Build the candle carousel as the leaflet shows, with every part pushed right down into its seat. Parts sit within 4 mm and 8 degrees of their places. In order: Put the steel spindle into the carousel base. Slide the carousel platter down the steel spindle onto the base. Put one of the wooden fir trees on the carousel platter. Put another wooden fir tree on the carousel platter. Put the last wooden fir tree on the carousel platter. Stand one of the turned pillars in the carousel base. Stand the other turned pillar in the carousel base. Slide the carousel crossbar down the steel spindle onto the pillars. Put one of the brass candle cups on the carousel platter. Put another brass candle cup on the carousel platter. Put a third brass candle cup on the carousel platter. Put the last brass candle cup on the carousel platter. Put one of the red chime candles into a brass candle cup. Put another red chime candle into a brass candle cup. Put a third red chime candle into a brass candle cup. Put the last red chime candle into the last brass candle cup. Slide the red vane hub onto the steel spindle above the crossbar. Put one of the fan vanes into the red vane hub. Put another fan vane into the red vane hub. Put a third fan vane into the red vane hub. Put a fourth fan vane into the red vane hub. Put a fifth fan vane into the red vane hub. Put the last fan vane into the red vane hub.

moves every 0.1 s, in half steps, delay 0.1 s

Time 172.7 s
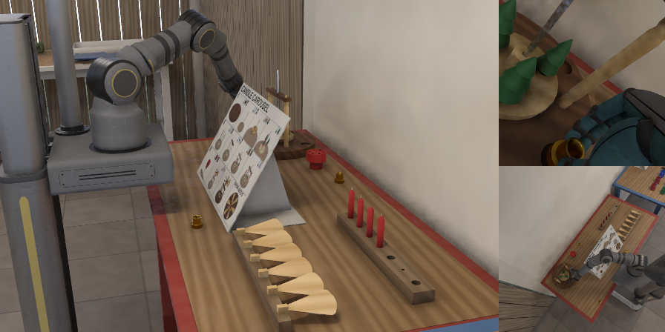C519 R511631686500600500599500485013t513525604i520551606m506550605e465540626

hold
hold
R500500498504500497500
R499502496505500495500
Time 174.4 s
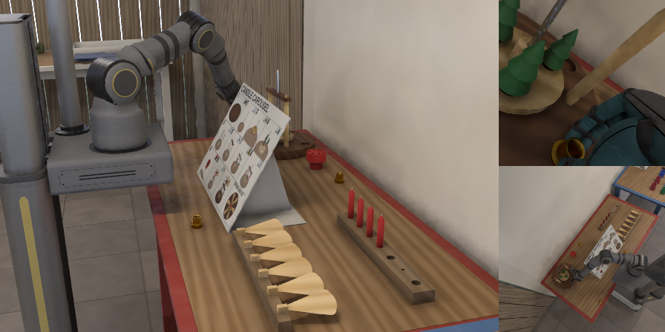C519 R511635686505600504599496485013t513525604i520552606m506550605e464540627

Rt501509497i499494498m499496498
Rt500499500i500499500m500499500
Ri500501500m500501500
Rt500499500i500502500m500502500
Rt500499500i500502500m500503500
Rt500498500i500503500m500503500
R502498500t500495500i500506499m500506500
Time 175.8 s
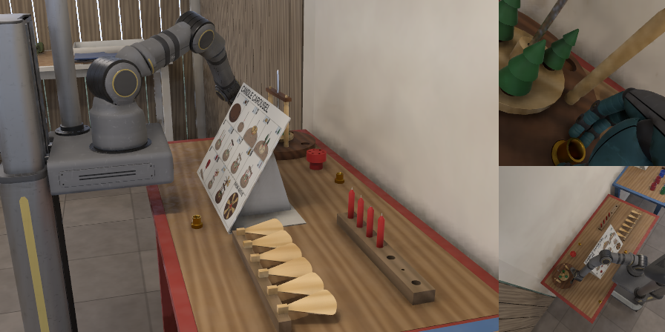C519 R511635686505600504599496485025t513520604i520559605m506558605e464540627

R500486498t500496500i500503500m500504500
R500474498
R500460498
R496454499
R482460499500498500500
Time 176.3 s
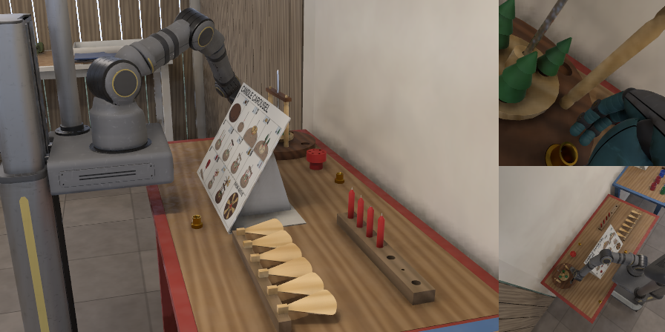C519 R511631686505600505599496485032t513517604i520562605m506562605e463536625

R464470501500496500500
R434478503500490500500e483466494
R408480505498480502500
R389482503498472502500
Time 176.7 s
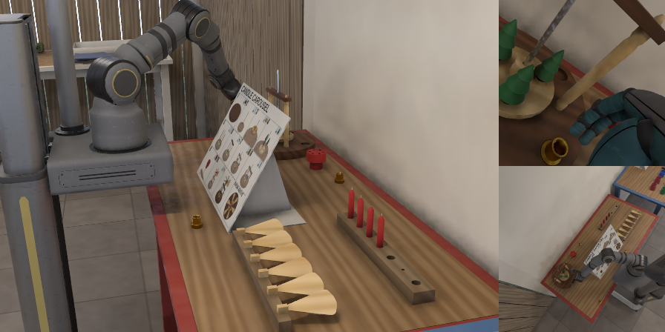C519 R502625687505600505599496489032t513517604i520562605m506562605e460530624

R381484501498466502500
R380488495498462502500
R382490490496460503500
R385494484496458503500
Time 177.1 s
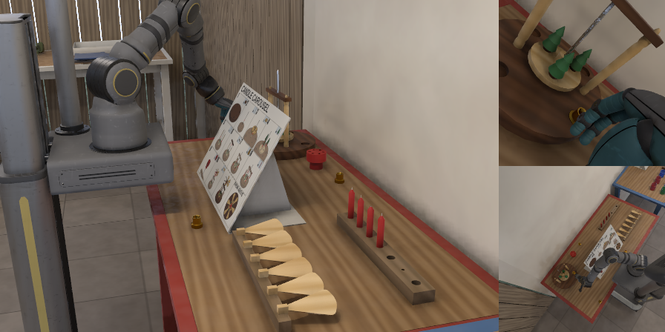C519 R481623686503600505599497511032t513517604i520562605m506562605e453521622

R386496482496458503500e472468488
R388500477496458503500
R390504477496458503500
R388510479496460501500
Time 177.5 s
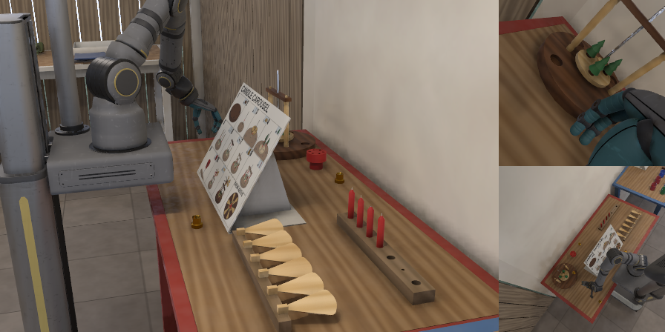C519 R459622683501600503593498537032t513517604i520562605m506562605e448515620

R387514484496460501500
R383518490498462500500
R384522496498464502500
R391526501498470502500
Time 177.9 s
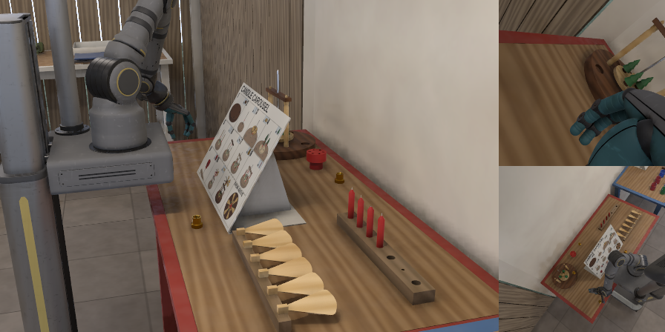C519 R438625680501600501580499559032t513517604i520562605m506562605e442515624

R406528505498478502500
R432524505498488500500
R460518504
R482510501
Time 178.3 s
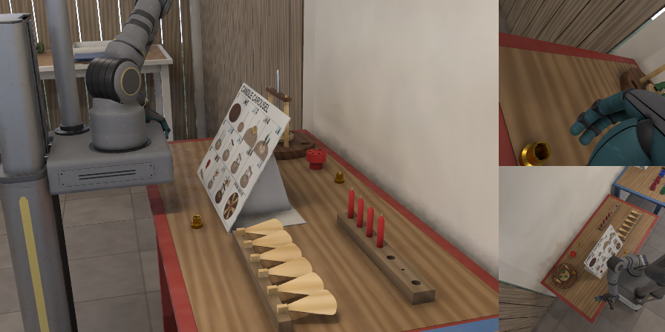C519 R422630681500600500572500569032t513517604i520562605m506562605e439520631

hold
hold
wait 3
R504500499
hold
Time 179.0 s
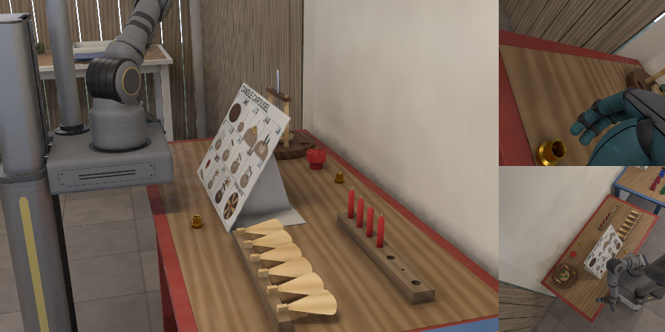C519 R420631681500600500572500569032t513517604i520562605m506562605e439521631

hold
hold
R505506503
R509516507t500502500i500498500m500498500
R512530510i500500501m500499500
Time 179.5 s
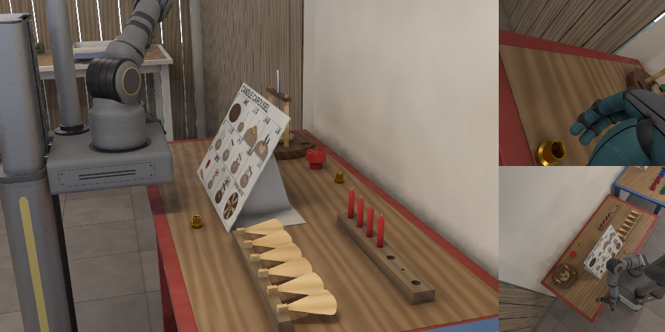C519 R421632682500600500572500569032t513517604i520562605m506562605e439522632

R511538509t500508499i499497500m500496499
R509538505t500502500i500497500m500497500
R504530501t500506499i500496499m500497499
R502516500t500499501i500499500m500499501
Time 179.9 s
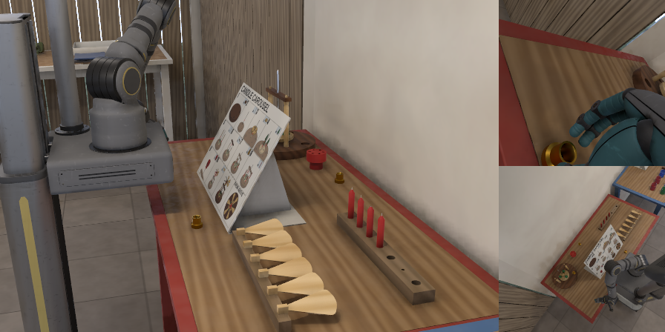C519 R422639684500600500572500569025t513521604i520559605m506559605e440527636

Rt500504500i500498500m500498500
Rt500497501i500501501m500501501
Rt500501500i500499500m500498500
Rt500503500i500495500m500496500
Rm500495500
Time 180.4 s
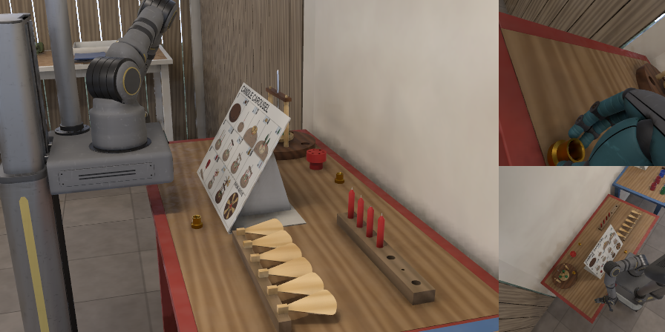C519 R422640684500600500572500569022t513522604i520558605m506557605e440528636

Rt500504500i500495500m500495500
Rt500499500i500499500m500495500
Rt500499500m500499500
Rt500507498i499496499m499497499
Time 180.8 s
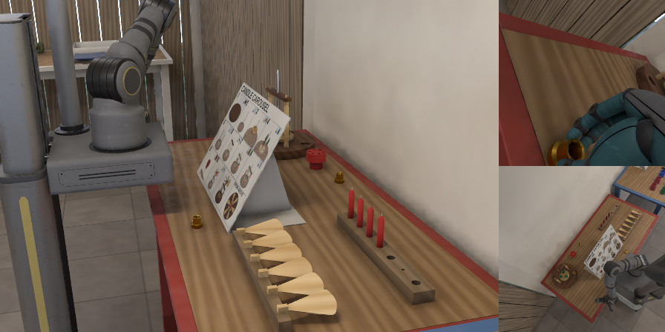C519 R422640684500600500572500569017t513523604i520554605m506552606e440528636

Rt501515496i499493498m499496498
Rt501510498i499495499m500497499
Rt501510497i499495498m500497498
Rt501511497i499493498m500495498
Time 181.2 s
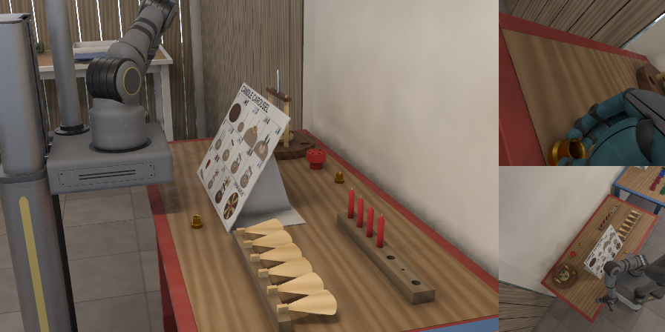C519 R422640684500600500572500569014t513526604i520553605m505552605e440528636

Rt501513496m500495497
Rt501514496i499492498m500494498
Ri499491498
R502498500t501515495i499491497m500493497
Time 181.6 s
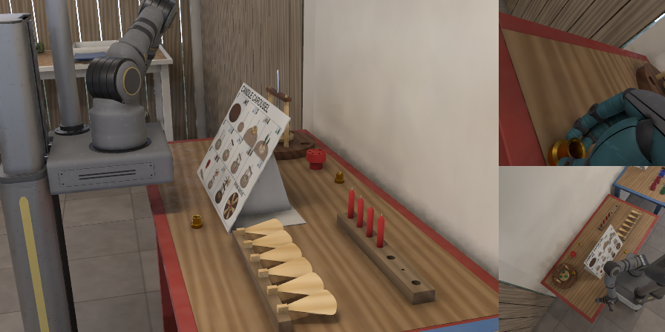C519 R422640684500600500572500569013t513526604i520553606m505552605e440528636

R502490500
R506480501t502515495i498491497
R521468507t502516495
R543464516
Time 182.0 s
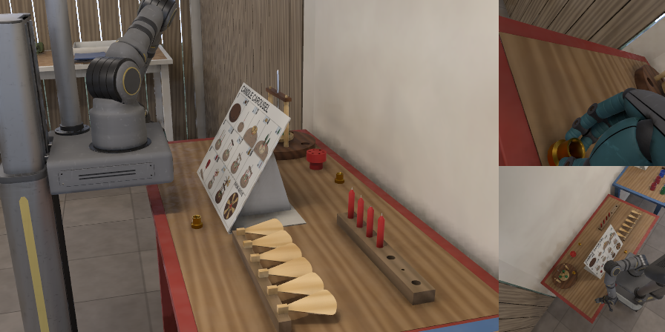C519 R423637684500600500572500569013t513526604i521552605m506552605e440526635

R571458528t502517494i498490497m499492497
R590456538t503519493i498489496m499491496
R603454546
R610456551
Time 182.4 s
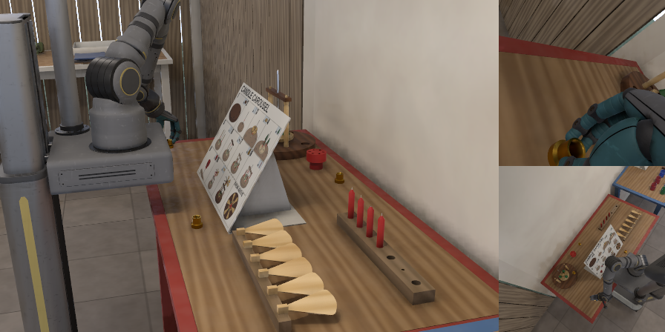C519 R438630691500600500572500569012t513527604i521552605m505551605e445521629

R613462555
R613468557
R613480557
R617492554
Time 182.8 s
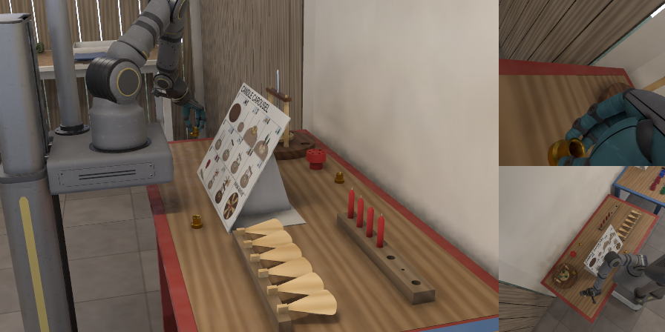C519 R458624702500600499572500569012t513527604i521552605m505551605e450522626

R618504550
R620510548
R620516546e548570509
R617518544
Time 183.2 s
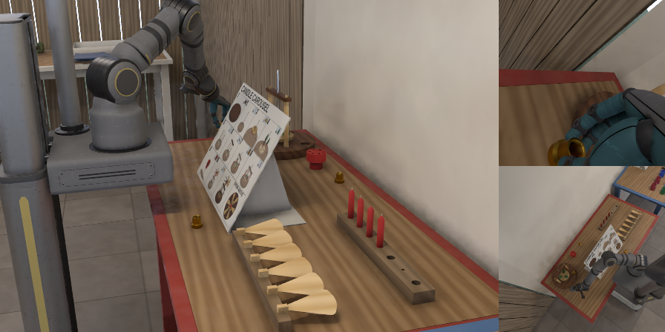C519 R480625711500600499572501569012t513527604i521552605m505551605e458532628

R610522539
R596522533
R570522523
R542518514
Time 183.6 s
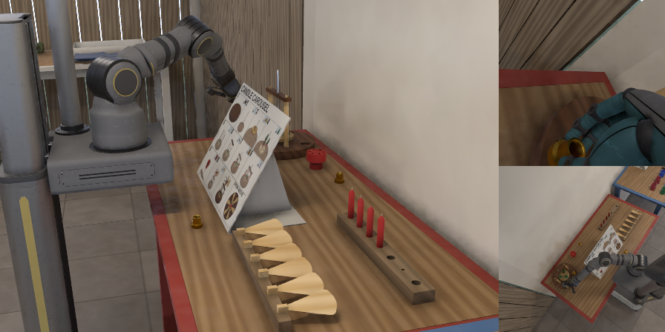C519 R498630718500600499572501569012t513527604i521552605m505551605e463547630

R519512505
hold
hold
hold
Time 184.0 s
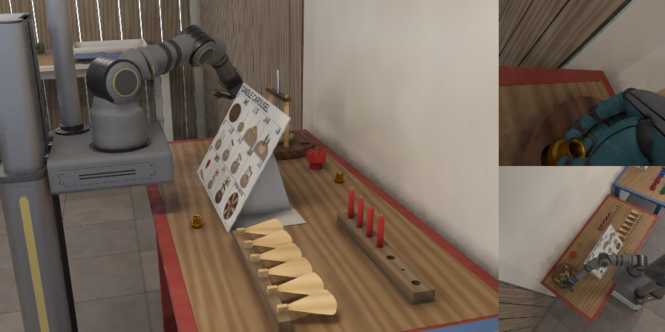C519 R500631719500600500572500569012t513527604i521552605m505551605e464550631

hold
hold
hold
R498498498
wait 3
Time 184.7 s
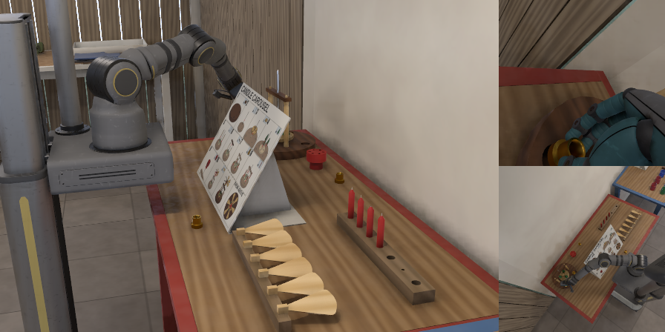C519 R500631719500600500572500569012t513527604i521552605m505551605e464549631

hold
R500500498502498500500
R499504496504498497500
R499506496504500497500
R500506498
R502506498
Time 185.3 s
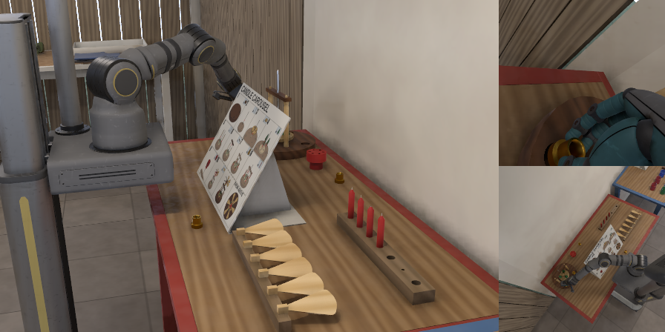C519 R500632719501600501572498569012t513527604i521552605m505551605e463549631

R502506498
R502506498
R500506498
R500506498
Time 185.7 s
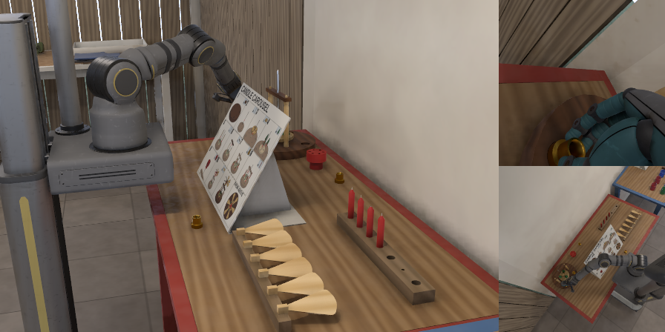C519 R500634719502600501572498569012t513527604i521552605m505551605e463550631

R500506498
R502506498502500500500
R502506498
hold
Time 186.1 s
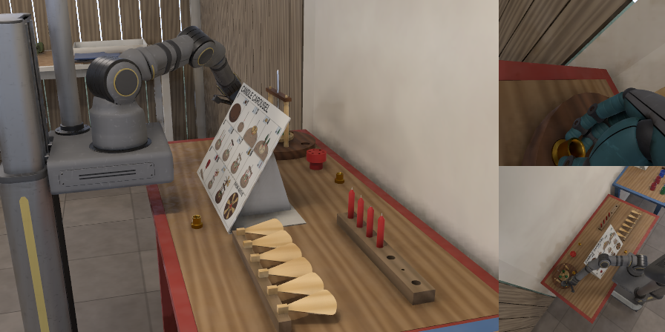C519 R500635719502600502572497569012t513527604i521552605m505551605e463550631

hold
R500498498
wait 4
R502498500
Rt501511497i498493498m500495498
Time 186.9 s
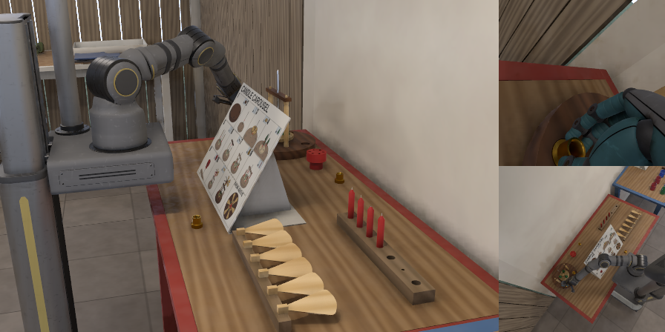C519 R500635718502600502572497569012t513527604i521552605m505551605e463550631

Rt500502500i500499500m500499500
R500496498t500499500i500501500m500501500
Rt500499500i500501500m500502500
Rt500499500i500502500m500502500
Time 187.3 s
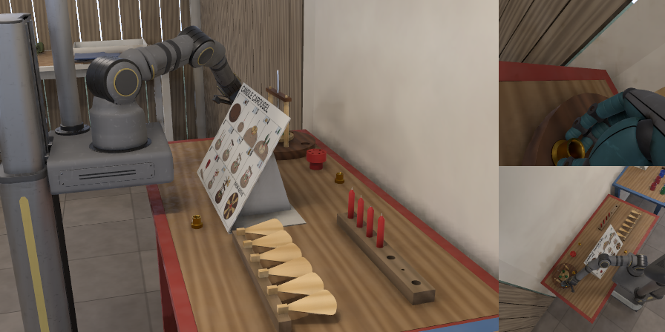C519 R500635719502600502572497569016t513524605i521554606m505553605e463550631

Rt500498500i500502500m500503500
Rt500496500i500505500m500505500
Ri499504500
hold
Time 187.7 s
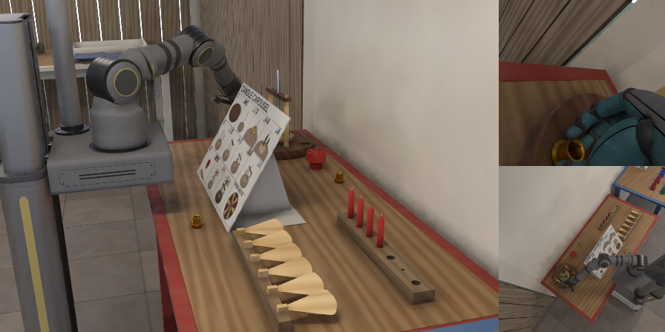C519 R500635719502600502572497569023t513521605i521558606m505557605e463550631

hold
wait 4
R502486498t500496500i500503500m500504500
R500472498
R500458498
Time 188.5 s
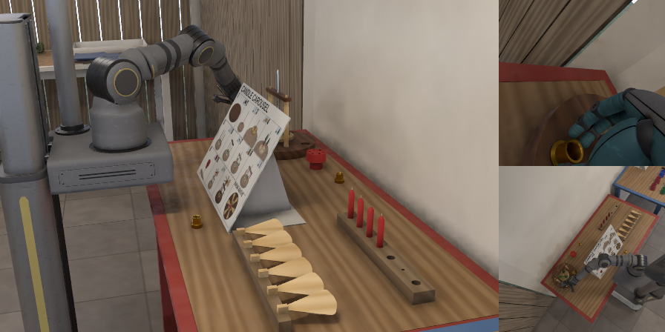C519 R500634719502600502572497569028t513519604i520560606m505560605e463550631

R495452495
R485454482t500499500
R469458466
R448456445
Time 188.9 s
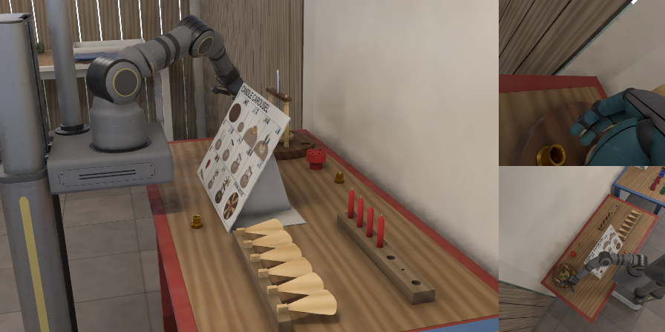C519 R497625716502600503572497569033t513517604i520562606m505562605e463540628

R433452427498500498500
R422450416493504495500e460400459
R417452413486506490500
R413454413480510485500
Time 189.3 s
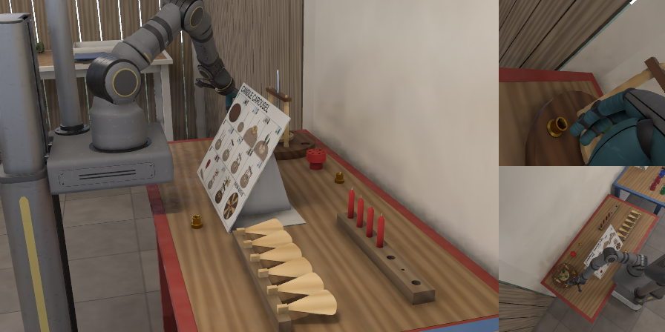C519 R484616702505600500573496568033t513517604i520562606m505562605e456522621

R413454415475512483500
R418456419473512482500
R427462427473512484500
R444470443478510487500
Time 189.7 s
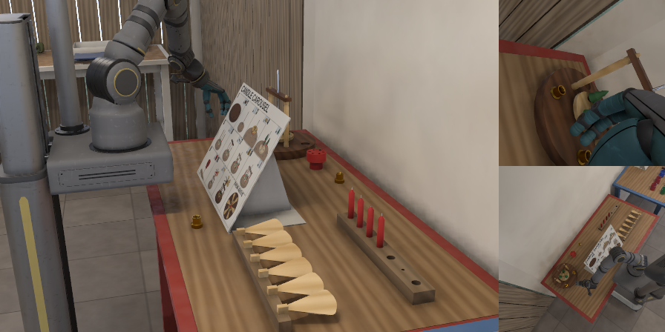C519 R470608687516598485577497563033t513517604i520562606m505562605e445511616

R462480463484508490500
R481490480491504495500
hold
hold
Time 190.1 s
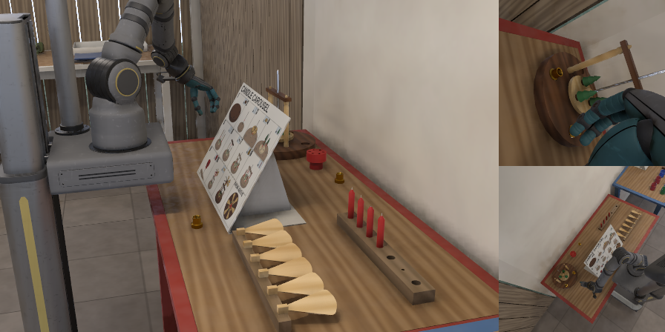C519 R465606682520595478579498561033t513517604i520562606m505562605e442509615

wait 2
R502498498
B499498500
B498491500
B495480500
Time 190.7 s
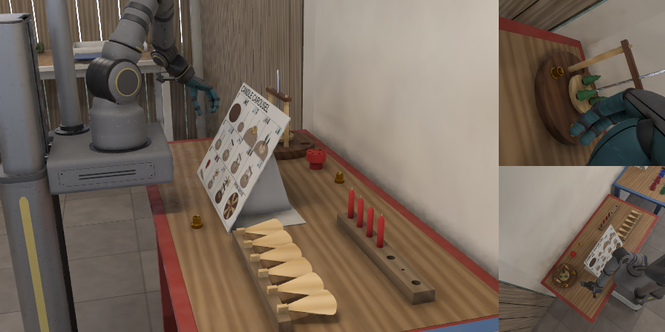C519 R465606682519595477579498561033t513517604i520562606m505562605e442509615

B492469501
B489459501
B487451501
B486444500
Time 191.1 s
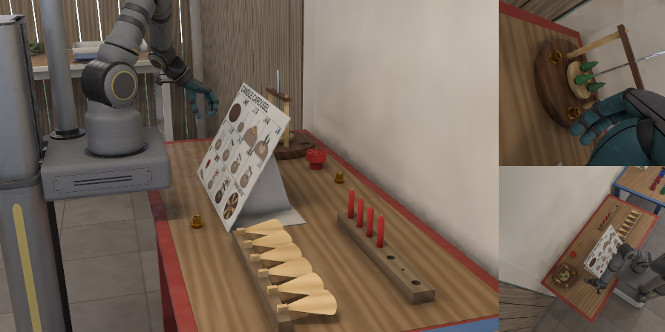C519 R465606670519595477579498561033t513517604i520562606m505562605e441509603

B485438501
B483434501
B482433501
B483433501
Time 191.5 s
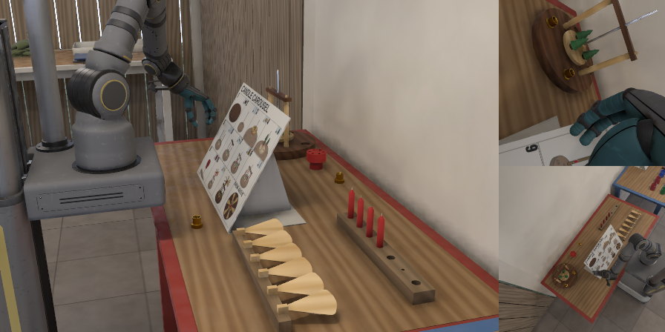C519 R464606640519595477579498561033t513517604i520562606m505562605e441509570

B484435501
B484438501
B485444501
B487451501
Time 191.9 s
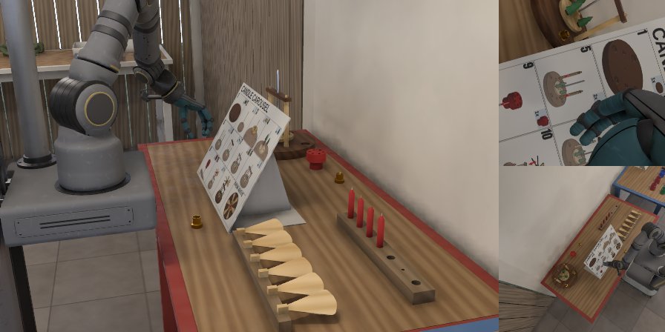C519 R464606612520595478579498561033t513517604i520562606m505562605e441509543

B490459501
B492468500
B495479500
B497490500
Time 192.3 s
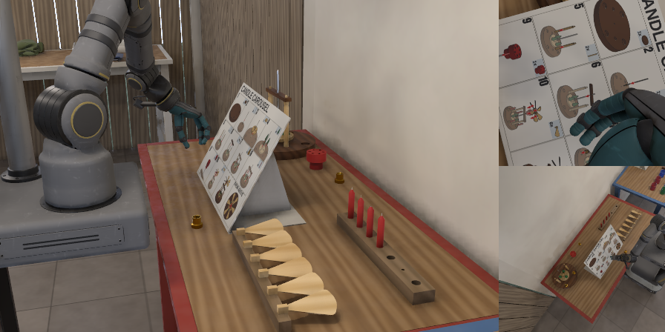C519 R463606596520596478579498561033t513517604i520562606m505562605e440509529

hold
hold
hold
hold
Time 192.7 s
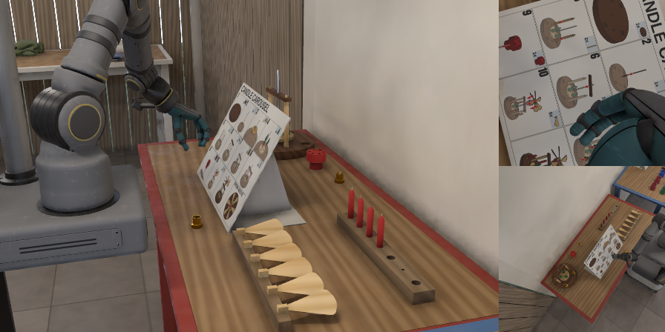C519 R463606595520595478579498562033t513517604i520562606m505562605e440509528

R500502488498502498500
R499510476493504495500
R496522452487506492500
R495536432480508488500
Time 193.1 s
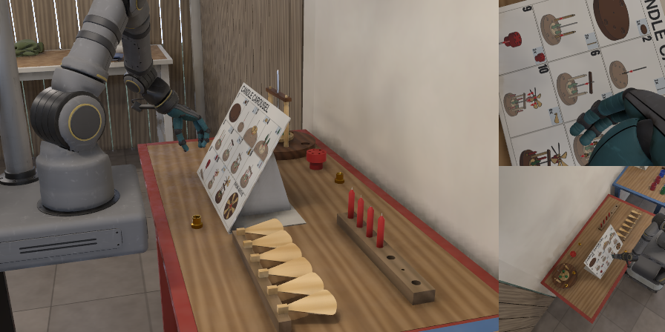C519 R463607592521594475580498560033t513517604i520562606m505562605e440509529

R497550414476512485500
R497558404474512483500
R501564401472512484500
R503566401474512485500
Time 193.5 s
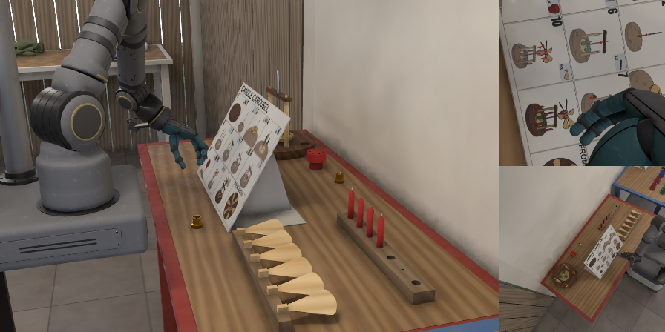C519 R462616576527587460584499555033t513517604i520562606m505562605e440512533

R504566411476512487500
R504562423481510490500
R503550445487506494500
R502536466491504495500
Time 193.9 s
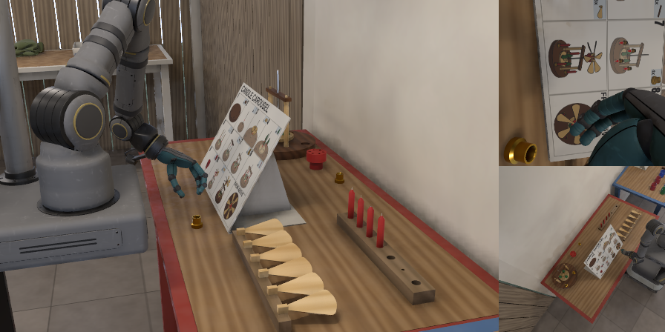C519 R463628560531578446587500549033t513517604i520562606m505562605e442520540

R502518484
R501508494
hold
hold
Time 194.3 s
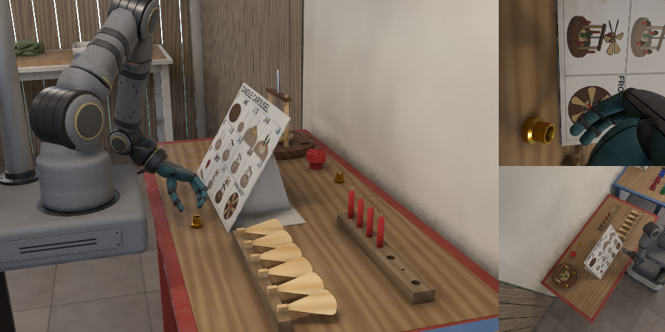C519 R463631557531576443588500548033t513517604i520562606m505562605e443522542

hold
hold
hold
R502500500
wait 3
R506506501
R512516502t500503500i500497500m500497500
R517530506m500498500
